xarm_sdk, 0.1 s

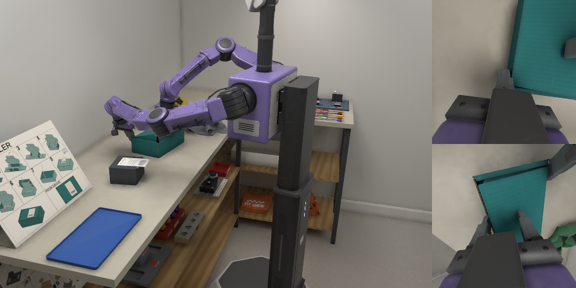R 530 31 106, 22 0 -97, 97 3 22, 61. L 658 99 66, 1 -50 -87, -100 -3 0, 0. Base. Camera -544 1547 768, 43 -82 -37, -88 -47 1
right.set_servo_cartesian([530.2, 30.9, 106.0, 167.1, 0.1, 91.5])
right.set_gripper_position(547)
left.set_servo_cartesian([657.9, 99.5, 66.3, 179.9, -29.8, -88.4])
left.set_gripper_position(0)
base.move(0.0, 0.0, 0.0)

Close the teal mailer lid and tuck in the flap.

right.set_servo_cartesian([515.6, 31.5, 94.1, 175.3, -0.5, 91.5])
right.set_gripper_position(721)
left.set_servo_cartesian([661.8, 105.5, 78.1, 179.8, -29.8, -88.3])
